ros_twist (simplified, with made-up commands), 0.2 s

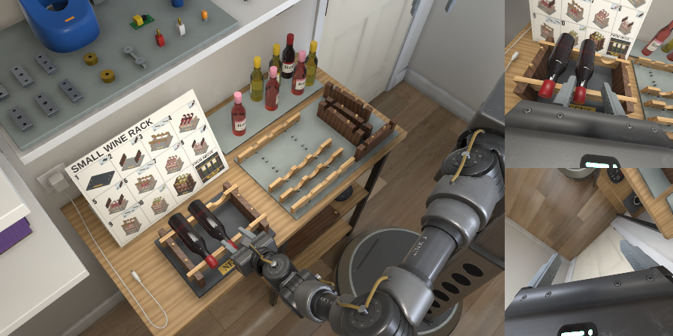R 431 -420 291, 0 0 -100, 68 74 0, 110. L 464 565 135, 85 -16 -50, -19 -98 0, 48. Base. Camera 135 903 1216, 34 -42 -84, -78 -62 0

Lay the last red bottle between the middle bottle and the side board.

right_twist: {linear: {x: 0.000, y: 0.000, z: 0.000}, angular: {x: 0.00, y: 0.00, z: 0.00}}
right_gripper: {position: 0.110}
left_twist: {linear: {x: 0.067, y: -0.151, z: 0.078}, angular: {x: -0.01, y: 0.05, z: -0.18}}
left_gripper: {position: 0.048}
cmd_vel: {linear: {x: 0.000, y: 0.000}, angular: {z: 0.00}}
